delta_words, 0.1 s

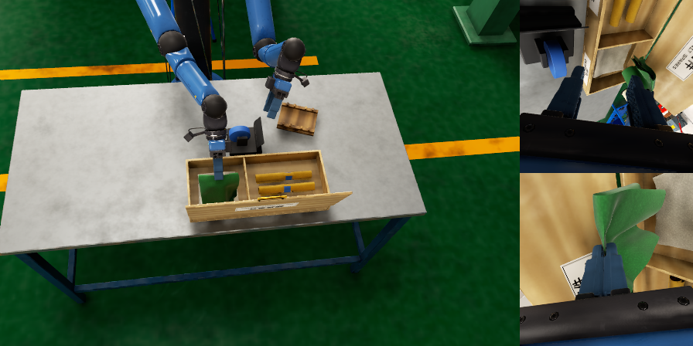R -37 1263 675, 9 69 -72, -8 72 69, 4. L 128 1233 918, -28 78 -56, 14 -55 -82, 53. Base. Camera 2312, 7 88 48, 100 -8 0

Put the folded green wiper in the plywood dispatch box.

R right 1 down 8 near 10 tipnear 3 close 4 L right 0 B500500500
